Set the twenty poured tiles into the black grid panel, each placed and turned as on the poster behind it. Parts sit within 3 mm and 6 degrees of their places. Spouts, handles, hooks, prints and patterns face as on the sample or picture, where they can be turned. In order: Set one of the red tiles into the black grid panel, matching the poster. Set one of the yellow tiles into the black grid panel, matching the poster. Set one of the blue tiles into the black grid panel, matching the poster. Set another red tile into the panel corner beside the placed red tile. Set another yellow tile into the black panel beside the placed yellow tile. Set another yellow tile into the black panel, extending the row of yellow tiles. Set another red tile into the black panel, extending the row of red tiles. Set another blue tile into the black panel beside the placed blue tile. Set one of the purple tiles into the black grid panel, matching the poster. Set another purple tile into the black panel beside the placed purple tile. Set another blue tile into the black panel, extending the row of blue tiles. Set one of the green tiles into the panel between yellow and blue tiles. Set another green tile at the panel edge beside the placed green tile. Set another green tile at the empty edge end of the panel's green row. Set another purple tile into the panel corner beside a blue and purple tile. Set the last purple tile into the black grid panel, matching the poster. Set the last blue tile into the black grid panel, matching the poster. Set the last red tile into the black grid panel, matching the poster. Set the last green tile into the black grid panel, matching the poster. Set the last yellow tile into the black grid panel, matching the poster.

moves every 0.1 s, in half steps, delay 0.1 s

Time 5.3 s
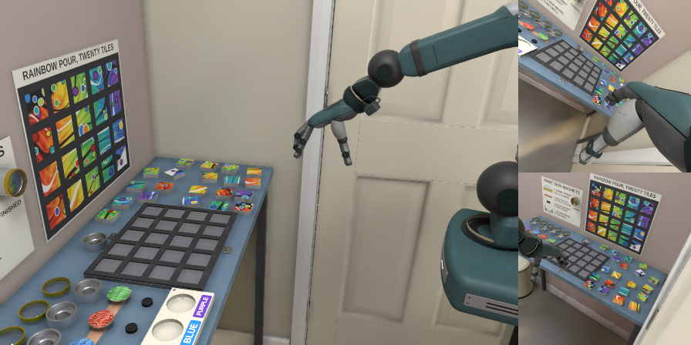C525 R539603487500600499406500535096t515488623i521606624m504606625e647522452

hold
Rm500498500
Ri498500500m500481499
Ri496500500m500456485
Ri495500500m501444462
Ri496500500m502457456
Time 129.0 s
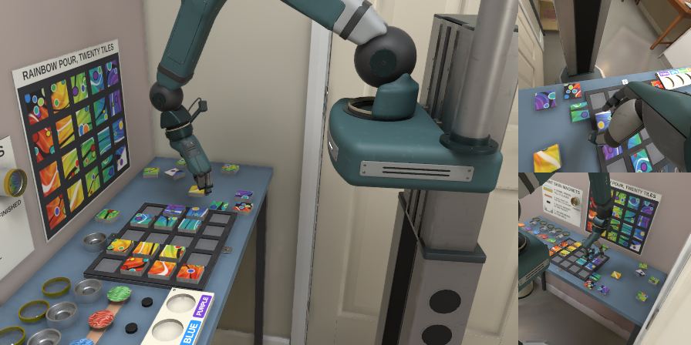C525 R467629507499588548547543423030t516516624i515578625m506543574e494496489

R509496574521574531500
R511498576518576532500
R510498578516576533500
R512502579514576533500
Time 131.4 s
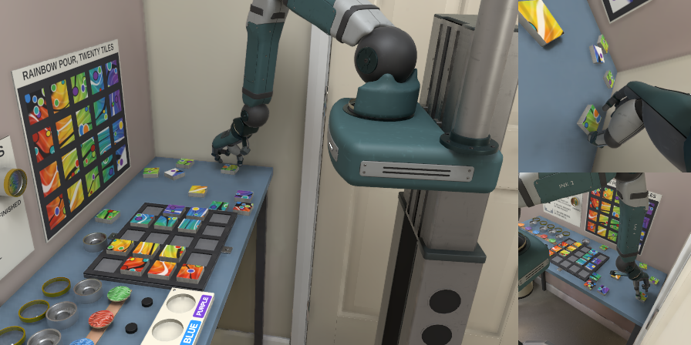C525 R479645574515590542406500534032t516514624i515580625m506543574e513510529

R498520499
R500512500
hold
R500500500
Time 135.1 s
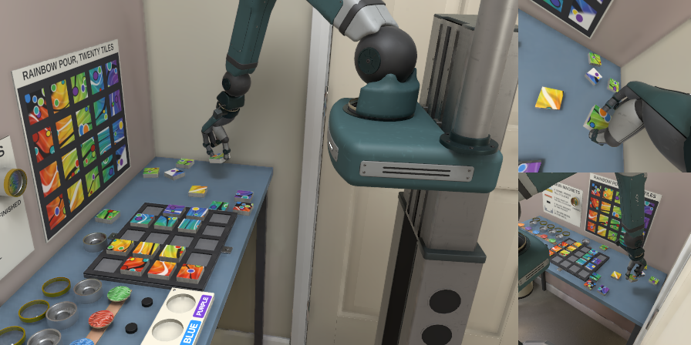C525 R472631554524597493420524556025t516519624i516574625m506545563e513494518

R469492427497422467500
R472494426496422469500
R473496427496422471500
R475498427495422473500
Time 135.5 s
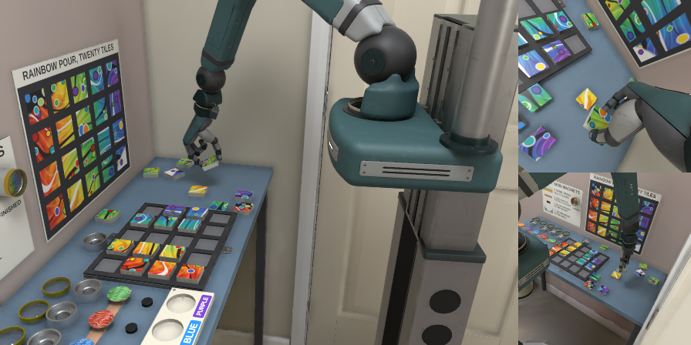C525 R467629539545588513411545504025t516519624i516574625m506545563e507493510

R475498427494422475500
R477498428492422476500
R481500429490422475500
R483502430489420477500
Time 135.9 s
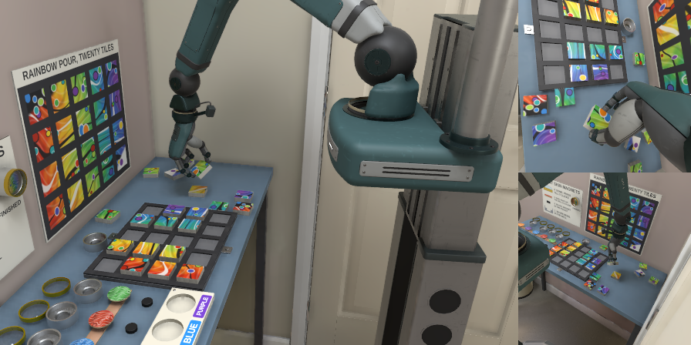C525 R462628523546580539440560448025t516519624i516574625m506545563e498496499

R482502432487420478500
R484502433485422477500
R485502435484422479500
R485504437482422479500
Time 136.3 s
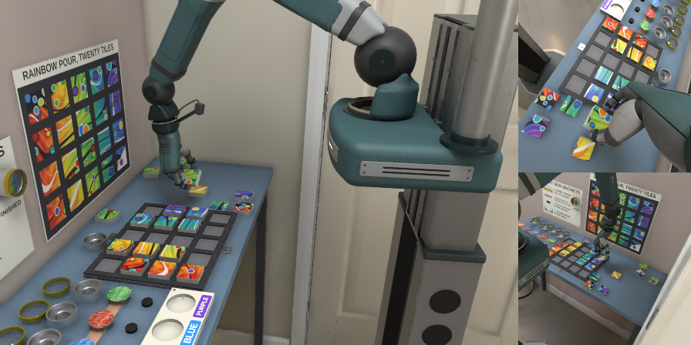C525 R458629510532578553484560421025t516519624i516574625m506545563e493499492

R485504437478424477500
R485506437477424477500
R484508439474424478500
R484510439472426477500
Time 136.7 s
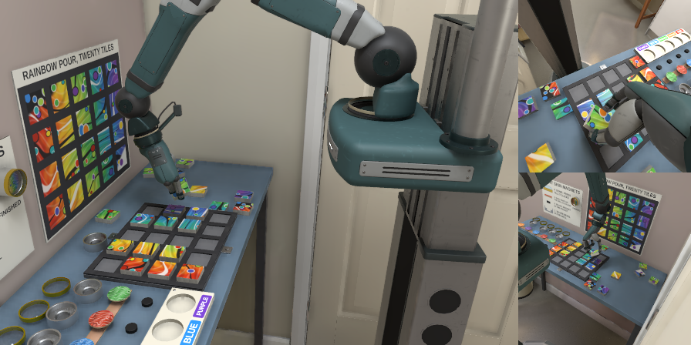C525 R453630494512585552547541422025t516519624i516574625m506545563e486507480

R482510438470428476500
R480514437466430475500
R479520439465432474500
R479526446466440477500
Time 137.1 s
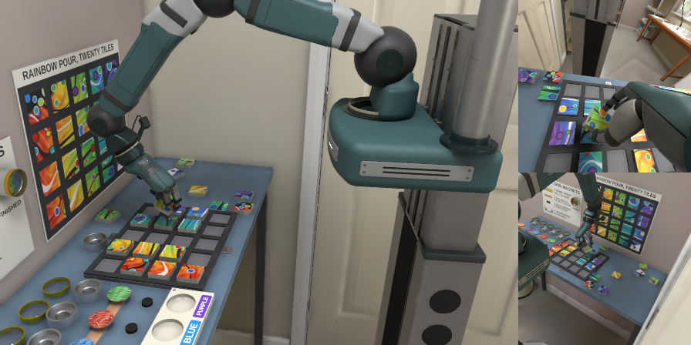C525 R449633481505593537584516448025t516519624i516574625m506545563e482515473

R481532453471450479500
R486536467478466485500
R492534482486480491500
R496520492
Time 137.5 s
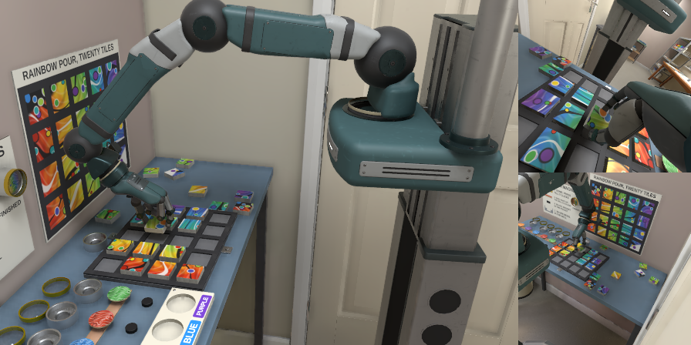C525 R445641471509598519597495478025t516519624i516574625m506545563e478533466

R501508498498498499500
R500500500499500502500
hold
hold
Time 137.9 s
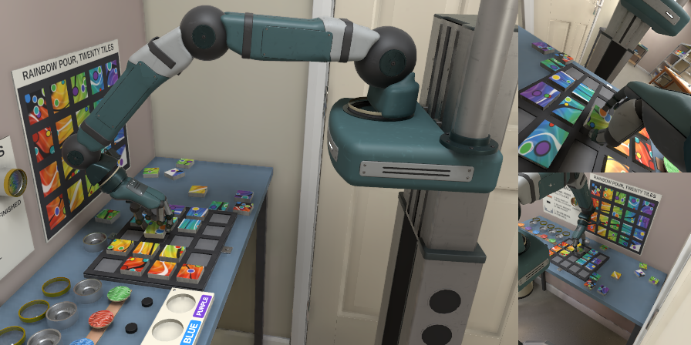C525 R445642471509598519598495479025t516519624i516574625m506545563e478534466

R499510502503504499500
R501518503507508498500
R500518500
R500512500
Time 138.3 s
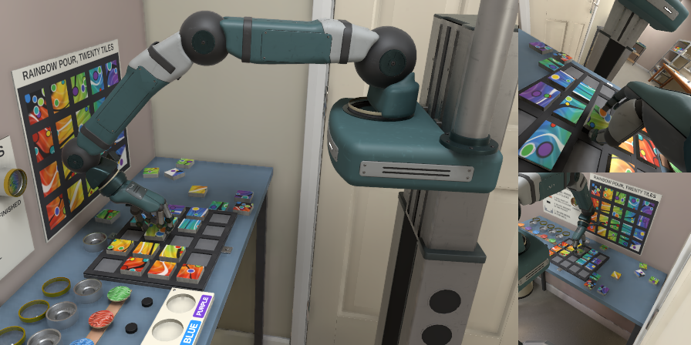C525 R445644471511597521597495475025t516519624i516574625m506545563e477536466

R498506499
R499504497
R497504497
R497502497499500502500
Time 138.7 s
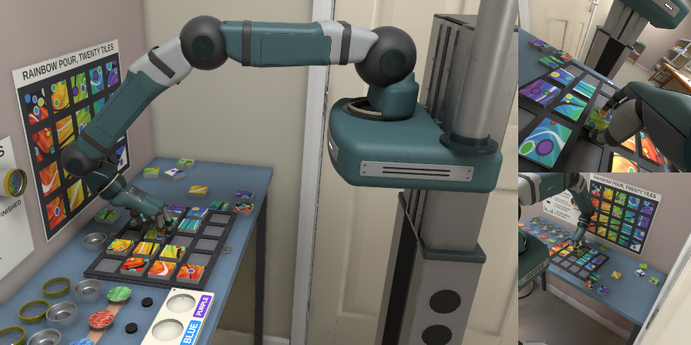C525 R445646471511597522597495476025t516519624i516574625m506545563e477538465

R499502497500500506500
R500504500498500510500
hold
hold
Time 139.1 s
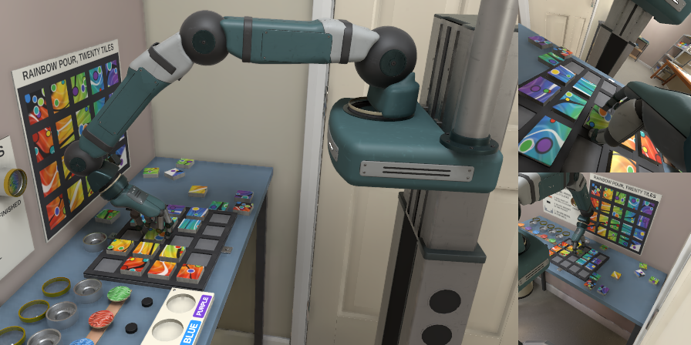C525 R445646470506598521597500476025t516520624i516575625m506545563e477536465

R500502500
hold
Rt501507500i500491499
R500500500500500500500t500502500i500497500
R502498501t500499500i500501500
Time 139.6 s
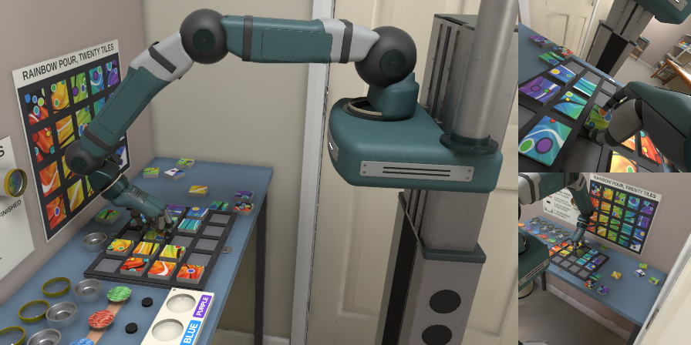C525 R445646470506598521597500476025t516519624i515575625m506545563e477535465

Rt500497500i500503500
Rt500497500i500503500
hold
Rm500499503
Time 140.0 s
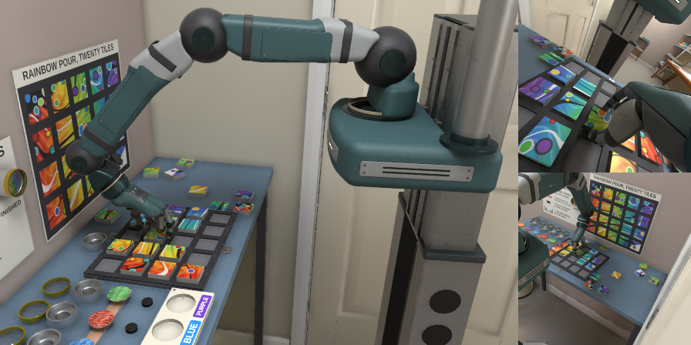C525 R445646470506598521597500476030t516516624i515578625m506545563e478535465

R500496500t499499500i500501500m500499506
R500484500t499499500
R501472503501502503500t499499500m500500506
R501460515504510506500m500500506
R502454530510520512500t500499500m500500505
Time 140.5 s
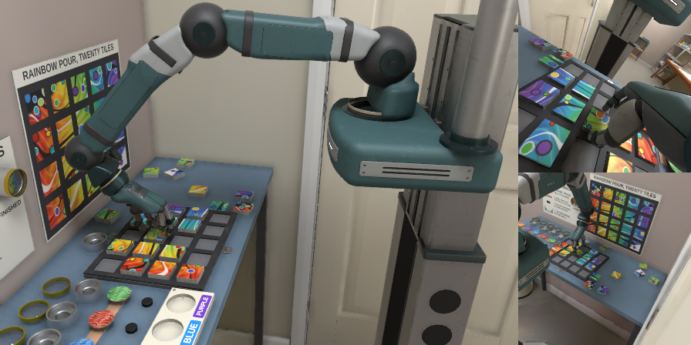C525 R445643470505598522597501475031t515515624i515579625m506543569e478531465

R500456553518538521500
R499462574522552527500
R499472585525560530500m500500501
R498480587525564530500
